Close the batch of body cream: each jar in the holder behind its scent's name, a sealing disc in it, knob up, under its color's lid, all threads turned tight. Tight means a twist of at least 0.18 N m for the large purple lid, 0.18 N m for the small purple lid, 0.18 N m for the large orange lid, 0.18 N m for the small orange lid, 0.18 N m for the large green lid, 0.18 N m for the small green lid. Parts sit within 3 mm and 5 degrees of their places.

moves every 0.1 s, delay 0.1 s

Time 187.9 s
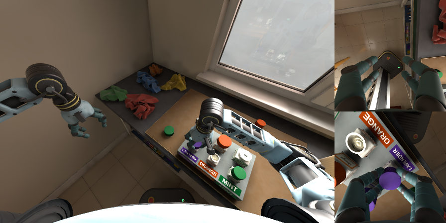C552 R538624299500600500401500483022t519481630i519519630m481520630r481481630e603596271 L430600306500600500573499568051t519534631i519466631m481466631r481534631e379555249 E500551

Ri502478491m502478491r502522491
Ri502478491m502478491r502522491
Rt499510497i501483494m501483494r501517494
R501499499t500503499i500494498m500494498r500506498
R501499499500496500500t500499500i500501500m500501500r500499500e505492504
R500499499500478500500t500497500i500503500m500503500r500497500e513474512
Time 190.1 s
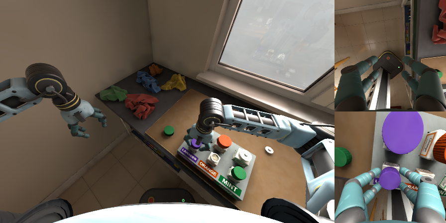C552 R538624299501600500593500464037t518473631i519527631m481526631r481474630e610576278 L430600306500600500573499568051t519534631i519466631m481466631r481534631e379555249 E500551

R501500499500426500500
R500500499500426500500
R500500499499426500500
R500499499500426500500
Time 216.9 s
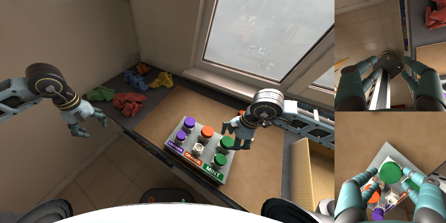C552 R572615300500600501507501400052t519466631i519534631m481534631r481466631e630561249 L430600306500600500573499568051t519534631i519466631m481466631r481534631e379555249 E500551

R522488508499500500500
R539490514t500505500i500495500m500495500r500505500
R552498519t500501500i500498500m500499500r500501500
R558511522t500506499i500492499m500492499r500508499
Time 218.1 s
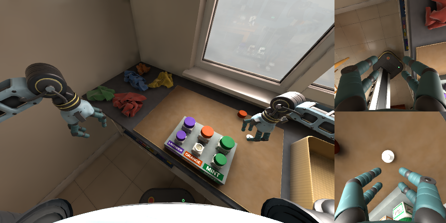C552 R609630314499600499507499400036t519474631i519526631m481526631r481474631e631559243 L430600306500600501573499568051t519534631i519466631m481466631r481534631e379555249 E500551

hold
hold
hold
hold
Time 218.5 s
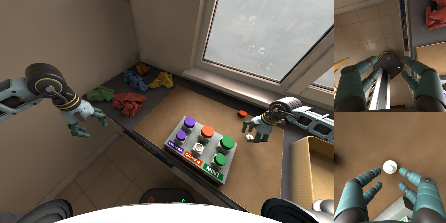C552 R612636315500600499507499400036t519474631i519526631m481526631r481474631e631560244 L430600306500600500573499568051t519534631i519466631m481466631r481534631e379555249 E500551

hold
hold
R499499499
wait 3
R499504500t500505500i500496500m500496500r500504500
R499509500
R499513499t500505500i500496500m500496500r500504500
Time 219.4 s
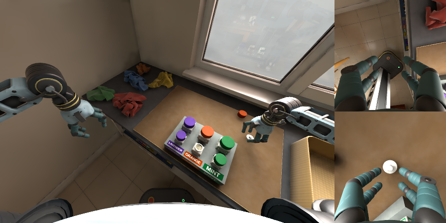C552 R612636315500600500507500400034t519475631i519526631m481526631r481474631e631560244 L430600306500600500573500568051t519534631i519466631m481466631r481534631e379555249 E500551

R499513499t500505500i500496500m500496500r500504500
R499509499501500501500t500504500i500496500m500496500r500504500
Rt500505500i500496500m500496500r500504500
Rt500504500i500496500m500496500r500504500
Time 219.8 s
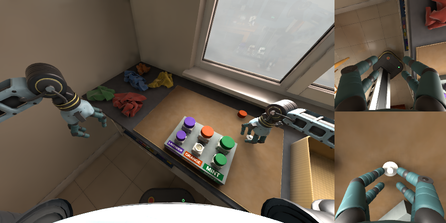C552 R612640315500600500507500400023t519482631i519521631m481521631r481479631e631562245 L430600306500600500573500568051t519534631i519466631m481466631r481534631e379555249 E500551

R500501499500500500500t500505500i500496500m500496500r500504500
Rt500505500i500495500m500496500r500504500
R500502499t500499500i500496500m500496500r500504500
Rt500499500i500501500m500496500r500504500
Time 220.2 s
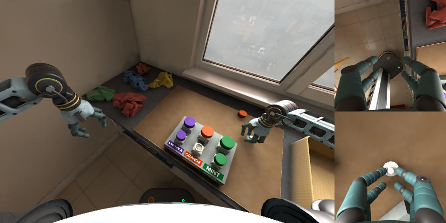C552 R612640316500600500507500400016t519486631i519518631m481516631r481484631e631562245 L430600306500600501573499568051t519534631i519466631m481466631r481534631e379555250 E500551

Rm500496501r500504501
Ri500501500m500496500r500504500
Rm500496500r500504500
Rm500495500r500505500
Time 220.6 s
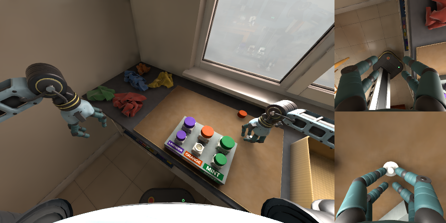C552 R612640316500600500507500400017t519485631i519518631m481512631r481488631e631562245 L430600306500600500573499568051t519534631i519466631m481466631r481534631e379555250 E500551

Rm500495500
Rm500495500r500504500
Rt500501500i500498500m500498499r500502499
R499500499t500504499i500493498m500494497r500507497
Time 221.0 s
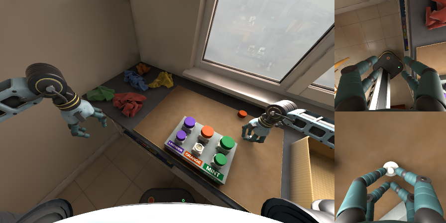C552 R612640316500600500507500400017t519485631i519518631m481507631r481493631e631562245 L430600306500600500573499568051t519534631i519466631m481466631r481534631e379555250 E500551

R493489497t500506498i500490497m500492495r500509495
R486475495r500508496
R474458493
R464446490
R455442487
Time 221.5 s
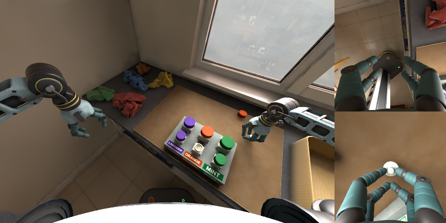C552 R609634314500600500507500400016t519485631i519518631m481506630r481494630e631560243 L430600306500600500573500568051t519534631i519466631m481466631r481534631e379555249 E500551

R448443486499500501500
R442449484
R436456482
R431464481e492513531
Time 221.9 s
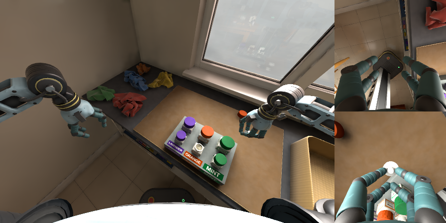C552 R594617311500600500507500400016t519485631i519518631m481506630r481494630e631558244 L430600306500600500573500568051t519534631i519466631m481466631r481534631e379555250 E500551

R428472480e488517539
R425481480e483521547
R423491479
R423501479
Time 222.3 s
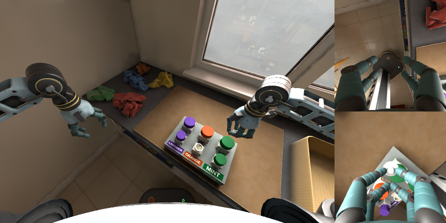C552 R573608305499600500507500400016t519485631i519518631m481506630r481494630e629563254 L430600306500600500573500568051t519534631i519466631m481466631r481534631e379555250 E500551

R424511479
R431520481
R439526482e463525540
R452529486e470515530
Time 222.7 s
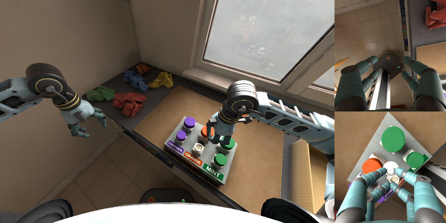C552 R552609300500600500507500400016t519485631i519518631m481506630r481494630e618572271 L430600306500600500573500568051t519534631i519466631m481466631r481534631e379555249 E500551

R465528489e478510520
R479520493
hold
hold
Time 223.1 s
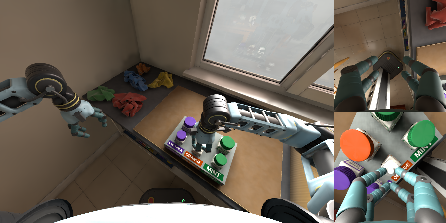C552 R537618296500600499507499400016t519485631i519518631m481506630r481494630e610576278 L430600306500600500573499568051t519534631i519466631m481466631r481534631e379555249 E500551

hold
hold
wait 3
R502500499
hold
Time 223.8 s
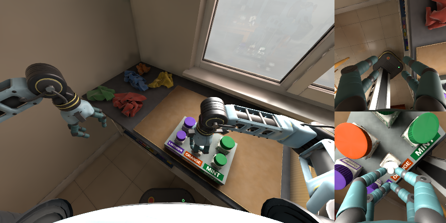C552 R536619295499600499507500400016t519485631i519518631m481506630r481494630e610577279 L430600306500600500573499568051t519534631i519466631m481466631r481534631e379555249 E500551

hold
hold
hold
R500500500500500499500
R499501500501500499500
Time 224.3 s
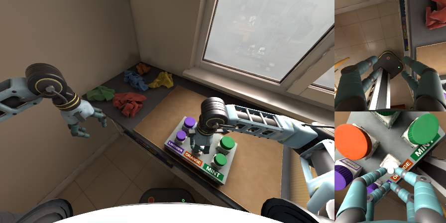C552 R536620295499600499507500400016t519485631i519518631m481506630r481494630e610577278 L430600306500600500573499568051t519534631i519466631m481466631r481534631e379555249 E500551

R499503500
R500505499501500499500
R500506499
R501507499
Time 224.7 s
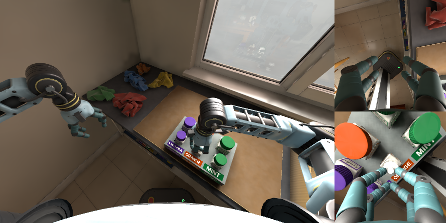C552 R536620296500600500507500400016t519485631i519518631m481506630r481494630e609577279 L430600306500600500573499568051t519534631i519466631m481466631r481534631e379555249 E500551

R501507499
R501508499
hold
hold
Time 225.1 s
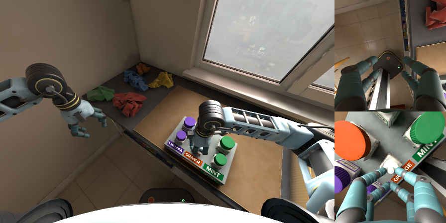C552 R536623296501600500507500400016t519485631i519518631m481506630r481494630e609578279 L430600306500600500573499568051t519534631i519466631m481466631r481534631e379555249 E500551

R500500499
hold
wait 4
Rm500493497
Rt500503499i500494498m500498499r500502499
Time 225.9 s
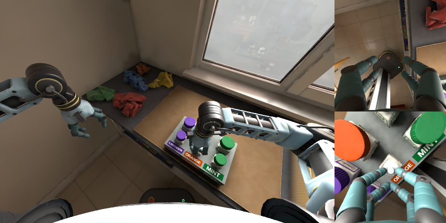C552 R536623295501600500507500400016t519485631i519518631m481506630r481494630e609578279 L430600306500600500573499568051t519534631i519466631m481466631r481534631e379555249 E500551

Rt500497499i500500499m500508500r500492500
Rt500493500i500504500m500515501r500485501
Rt500493501i500505501m500514501r500486501
hold
Ri500504501r500495500
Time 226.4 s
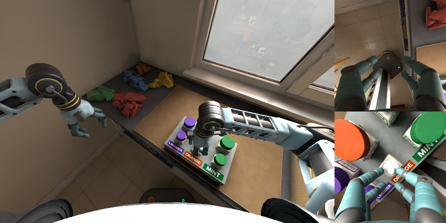C552 R536623295501600500507500400025t519479631i519520631m481519631r481481631e609578278 L430600306500600500573499568051t519534631i519466631m481466631r481534631e379555249 E500551

Rm500502500
hold
Ri500501500
Ri500499500
Ri500499500
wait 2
R502484500500493500500t500495500i500505500m500506500r500495500
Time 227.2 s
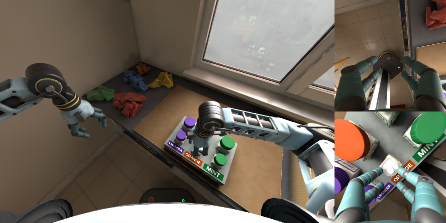C552 R536623295501600500507500400028t519478632i519522631m481522631r481478631e609578278 L430600306500600500573499568051t519534631i519466631m481466631r481534631e379555249 E500551

R506469503500485501500t500490500i500510500m500510500r500490500
R521459513500475501500
R538460525500468500500
R555471536500464500500
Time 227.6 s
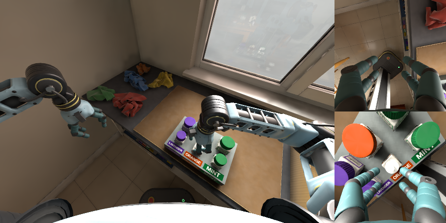C552 R537618296500600500515500401041t519471632i519528631m481528631r481472631e611575279 L430600306500600500573499568051t519534631i519466631m481466631r481534631e379555249 E500551

R565483543500461500500
R570495546500461500500
R572503547500460500500
R573510547501460499500
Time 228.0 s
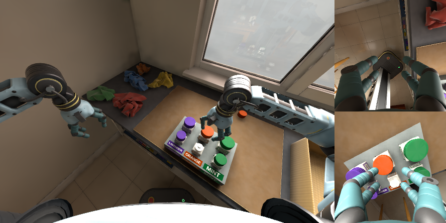C552 R555609309499600500555500417048t519468631i519532631m481532631r481468631e620568270 L430600306500600500573499568051t519534631i519466631m481466631r481534631e379555249 E500551

R573514547501460499500
R572518547501460499500
R572520547501460499500
R571522546501460499500
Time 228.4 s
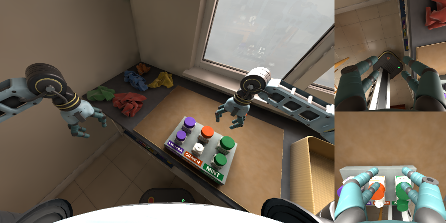C552 R576613324499600499584500446048t519468631i519532631m481532631r481468631e624565264 L430600306500600501573499568051t519534631i519466631m481466631r481534631e379555249 E500551

R571524546502460499500
R570526546502460499500
R569528545502460499500
R564529542501460499500
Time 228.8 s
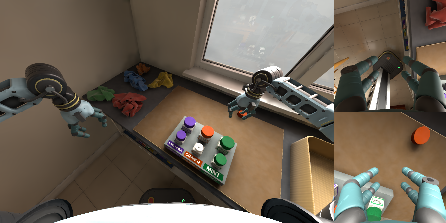C552 R595618336499600499598501481048t519468631i519532631m481532631r481468631e622566266 L430600306500600501573499568051t519534631i519466631m481466631r481534631e379555249 E500551

R558530538501461499500
R547529530501466498500
R535526523502473498500
R522519513502482498500
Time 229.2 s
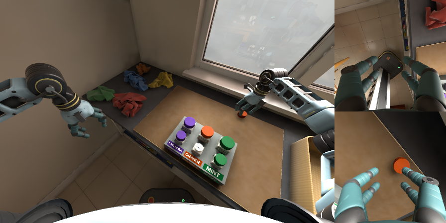C552 R616628351498600499597502526048t519468631i519532631m481532631r481468631e616569275 L430600306500600501573499568051t519534631i519466631m481466631r481534631e379555249 E500551

hold
R504505502
hold
hold
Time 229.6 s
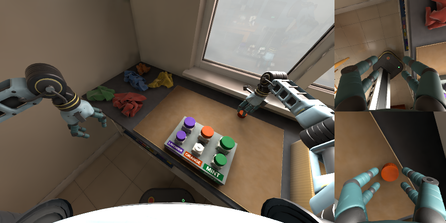C552 R622633354499600500591501541048t519468631i519532631m481532631r481468631e612570278 L430600305500600501573499568051t519534631i519466631m481466631r481534631e379555249 E500551

hold
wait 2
R499499499
R498499499
hold
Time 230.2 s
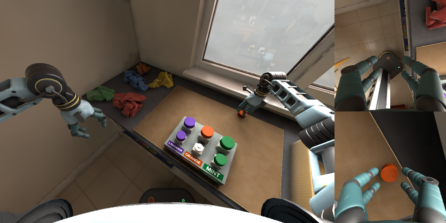C552 R622633354500600500591500541048t519468631i519532631m481532631r481468631e612570279 L430600305500600500573500568051t519534631i519466631m481466631r481534631e379555249 E500551

hold
hold
R500499498
hold
hold
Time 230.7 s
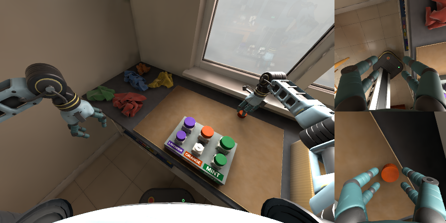C552 R622633354500600500591500541048t519468631i519532631m481532631r481468631e612570278 L430600305500600500573500568051t519534631i519466631m481466631r481534631e379555249 E500551

R500505498t500506500i500495500m500495500r500505500
R500511498499500500500
R500517498t500506500i500495500m500495500r500505500
R500518499t500506500i500495500m500495500r500505500
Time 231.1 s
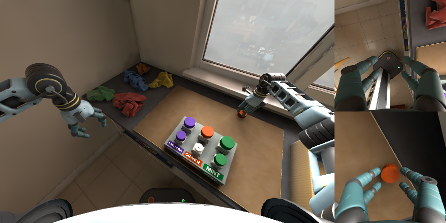C552 R622635354500600500591500541039t519473632i519528631m481528631r481472631e612570278 L430600305500600500573499568051t519534631i519466631m481466631r481534631e379555249 E500551

R500515499t500506500i500494500m500495500r500505500
R500510499t500506500i500494500m500495500r500505500
R500505499t500506500i500494500m500495500r500505500
Rt500501500i500499500m500499500r500505500
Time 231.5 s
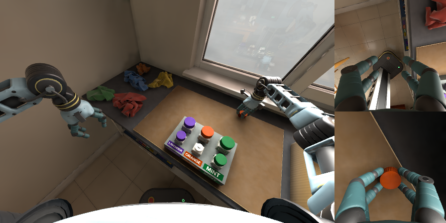C552 R622639354500600499591500541027t519479632i519523631m481523631r481477631e611572280 L430600305500600500573499568051t519534631i519466631m481466631r481534631e379555249 E500551

Rt500505498i500494498m500494498r500506498
Rt500511496i500484494m500484495r500514495
Rt500516493i500475490m500475490r500522491
Rt500516494i500475490m500474490r500523491
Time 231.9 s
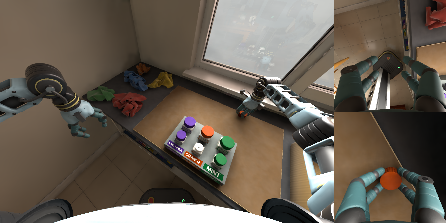C552 R622640354500600499591500541023t519482631i519521631m481522631r481479631e610572280 L430600306500600500573499568051t519534631i519466631m481466631r481534631e379555249 E500551

Rm500475490r500523491
Ri500477490m500476490
Rt499514494
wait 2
R489493491501493500500
R477486482501484500500
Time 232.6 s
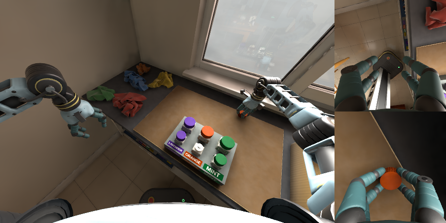C552 R622640354500600499591500541021t519483630i519520631m481521631r481480630e610572280 L430600306500600500573499568051t519534631i519466631m481466631r481534631e379555249 E500551

R461476470501473500500
R450469461501465500500
R443465456500460500500
R439464453499458500500
